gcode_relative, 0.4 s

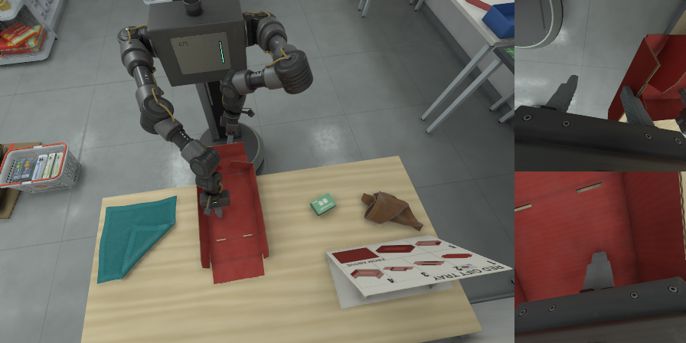R 706 -31 17, 31 0 -95, 0 -100 0, 0. L 384 48 83, 23 -26 -94, 97 0 24, 68. Base. Camera 1033 97 995, -45 5 -89, 15 99 -2

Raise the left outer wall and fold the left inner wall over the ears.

T2 G91 G1 X24.1 Y-0.4 Z7.7 A0.1 B0.3 C0.2 S68.3
